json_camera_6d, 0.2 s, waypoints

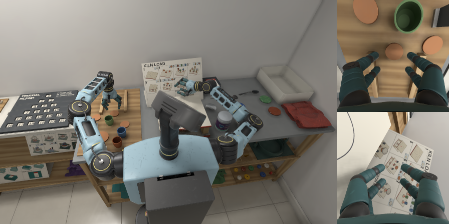R 69 -159 1199, -74 -5 67, -39 -78 -49, 32, tips 19 -24 131, 19 25 131, -19 24 131, -19 -24 131. L -357 -39 1195, -1 70 71, -99 10 -12, 57, tips 18 37 131, 19 -37 131, -19 -37 131, -19 37 131. Base. Camera 918, 2 -70 -72
{"right": {"position": [0.069, -0.159, 1.199], "rotation": [-0.546, 0.625, -0.558, -0.393, -0.779, -0.488], "gripper": 0.032, "thumb": [0.019, -0.024, 0.131], "index": [0.019, 0.025, 0.131], "middle": [-0.019, 0.024, 0.131], "ring": [-0.019, -0.024, 0.131]}, "left": {"position": [-0.357, -0.039, 1.195], "rotation": [0.158, 0.706, -0.691, -0.987, 0.104, -0.120], "gripper": 0.057, "thumb": [0.018, 0.037, 0.131], "index": [0.019, -0.037, 0.131], "middle": [-0.019, -0.037, 0.131], "ring": [-0.019, 0.037, 0.131]}, "base": [0.000, 0.000, 0.000]}

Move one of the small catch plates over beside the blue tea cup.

{"right": {"position": [0.068, -0.159, 1.199], "rotation": [-0.546, 0.625, -0.558, -0.394, -0.779, -0.488], "gripper": 0.032, "thumb": [0.019, -0.024, 0.131], "index": [0.019, 0.025, 0.131], "middle": [-0.019, 0.024, 0.131], "ring": [-0.019, -0.025, 0.131]}, "left": {"position": [-0.358, -0.035, 1.199], "rotation": [0.158, 0.706, -0.691, -0.987, 0.103, -0.120], "gripper": 0.058, "thumb": [0.019, 0.037, 0.131], "index": [0.019, -0.037, 0.131], "middle": [-0.019, -0.037, 0.131], "ring": [-0.019, 0.037, 0.131]}, "base": [0.000, 0.000, 0.000]}
